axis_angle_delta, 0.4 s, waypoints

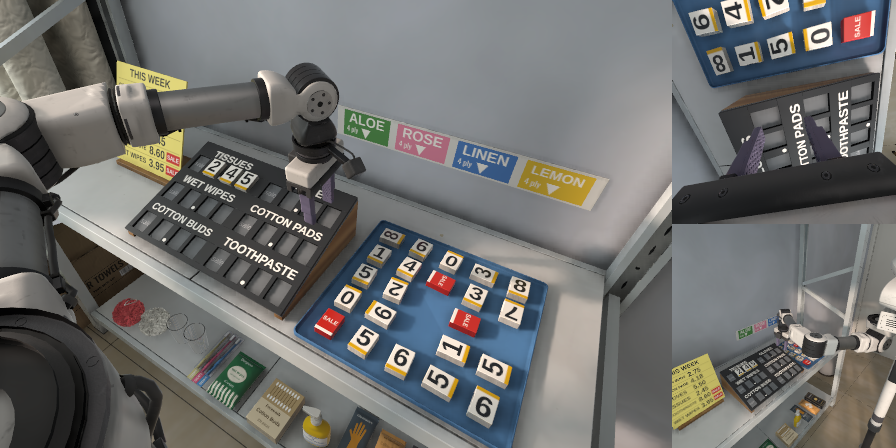R 740 140 136, 11 1 -99, -99 0 -11, 54. Base. Camera 277 -149 567, 66 36 -66, 50 -87 2

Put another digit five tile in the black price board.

position: -0.8 -9.6 -4.8; rotation: -0.03 1.00 0.07 5.6
base: 0.0 0.0 0.0
